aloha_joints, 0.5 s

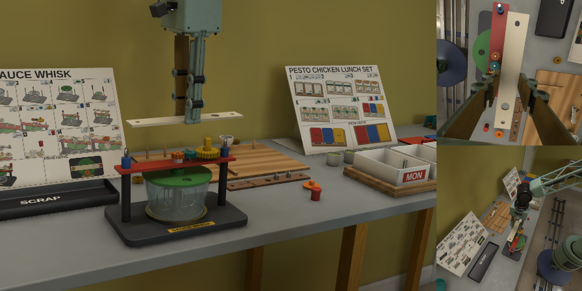R joints 73 18 106 -2 55 -72, 215 -636 1090, -2 -2 -100, 0 -100 2, 39. Torso joints 22. Base. Camera 651 259 1303, -48 -83 -28, -87 48 6
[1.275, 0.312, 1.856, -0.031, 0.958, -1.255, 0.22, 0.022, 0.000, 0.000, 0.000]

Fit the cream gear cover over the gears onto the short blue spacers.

[1.212, 0.289, 1.912, -0.006, 0.938, -1.207, 0.00, 0.022, 0.000, 0.000, 0.000]
